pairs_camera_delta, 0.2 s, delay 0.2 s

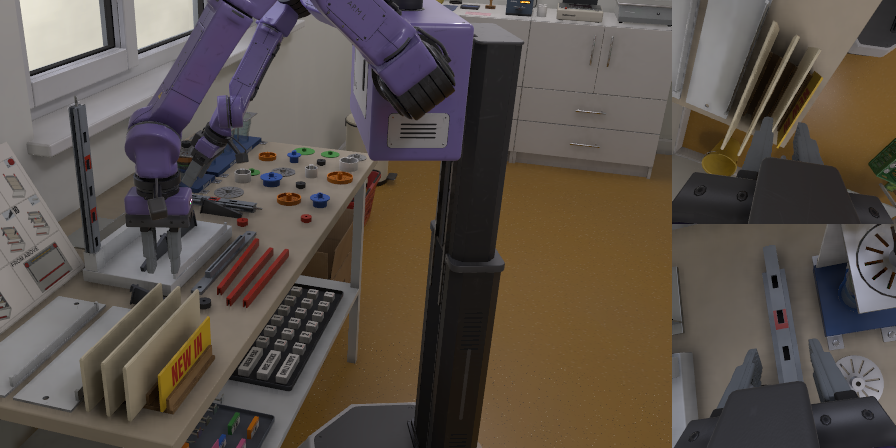R -363 -122 1909, -51 72 47, 26 -39 88, 56. L -275 63 1192, -3 91 41, 100 1 3, 26. Base. Camera 1521, 3 -91 -41

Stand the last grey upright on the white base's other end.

R: position x=+0 y=+0 z=+0 | L: position x=+16 y=+26 z=+38 rotation rx=+0.0 ry=+15.1 rz=+7.0
